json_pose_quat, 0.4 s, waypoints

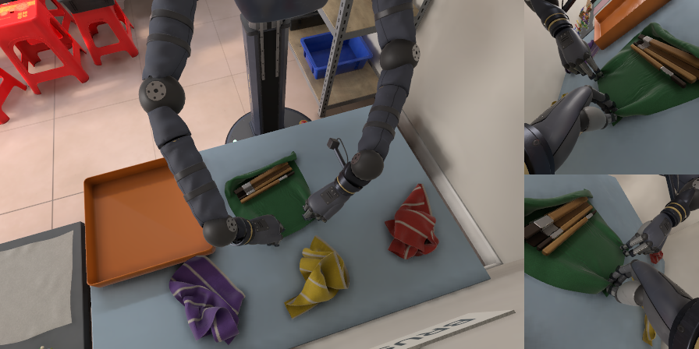R 614 -216 21, 17 1 -99, -23 97 -3, 0, tips 17 55 122, 23 70 125, 6 64 124, -10 43 56, -22 42 51. L 574 -53 17, 0 0 -100, -24 97 0, 0, tips 14 -50 123, 24 -60 125, 6 -64 125, -10 -43 56, -22 -42 51. Base. Camera 829 -262 847, -44 10 -89, 28 96 -3
{"right": {"position": [0.614, -0.216, 0.021], "rotation": [0.085, -0.116, 0.990, -0.007], "gripper": 0.000, "thumb": [0.017, 0.055, 0.122], "index": [0.023, 0.070, 0.125], "middle": [0.006, 0.064, 0.124], "ring": [-0.010, 0.043, 0.056], "little": [-0.022, 0.042, 0.051]}, "left": {"position": [0.574, -0.053, 0.017], "rotation": [0.001, -0.122, 0.993, -0.001], "gripper": 0.000, "thumb": [0.014, -0.050, 0.123], "index": [0.024, -0.060, 0.125], "middle": [0.006, -0.064, 0.125], "ring": [-0.010, -0.043, 0.056], "little": [-0.022, -0.042, 0.051]}, "base": [0.000, 0.000, 0.000]}

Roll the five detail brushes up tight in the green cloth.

{"right": {"rotation": [0.085, -0.116, 0.990, -0.008], "thumb": [0.016, 0.060, 0.119], "index": [0.024, 0.069, 0.124], "middle": [0.006, 0.058, 0.122], "ring": [-0.010, 0.042, 0.056]}, "left": {"position": [0.573, -0.051, 0.016], "rotation": [0.000, -0.122, 0.992, -0.001], "thumb": [0.016, -0.048, 0.123], "index": [0.023, -0.061, 0.125], "middle": [0.006, -0.064, 0.124], "ring": [-0.010, -0.043, 0.057], "little": [-0.021, -0.041, 0.051]}}
